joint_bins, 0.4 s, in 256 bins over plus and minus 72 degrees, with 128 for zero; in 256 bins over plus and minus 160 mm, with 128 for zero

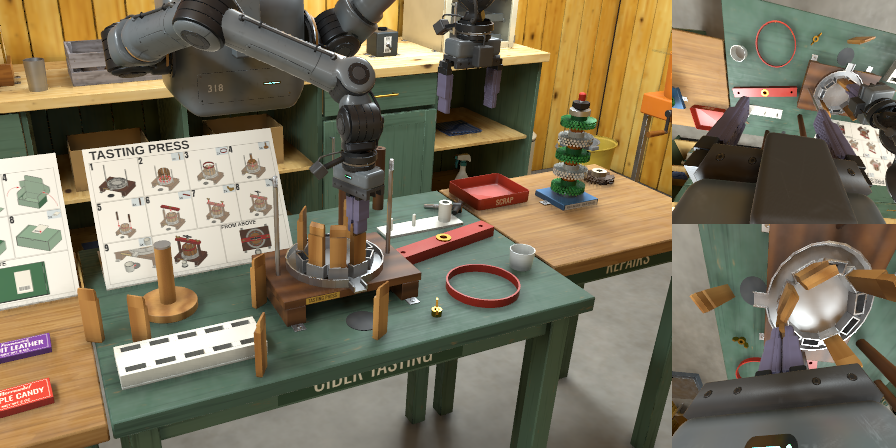R joints 112 -13 -124 71 -58 32 69, 507 91 951, 1 0 -100, -95 -31 -1, 6. L joints 145 32 -140 89 -78 44 131, 518 315 1175, 0 0 -100, 0 -100 0, 94. Torso joints 549. Base. Camera 1594 -433 1518, -83 36 -42, 40 92 1

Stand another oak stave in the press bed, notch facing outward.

128 128 128 128 128 128 128 57 128 128 128 128 128 128 128 255 128 128 128 128
